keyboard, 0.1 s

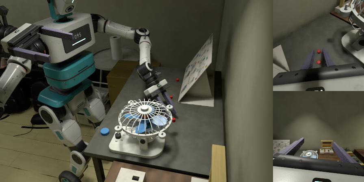R -270 272 708, 94 15 -29, -31 14 -94, 128. L 131 731 906, 47 73 -50, -73 0 -68, 36. Base. Camera 773, -3 54 84, 100 6 0

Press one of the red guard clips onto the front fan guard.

L> d1 f5 s2
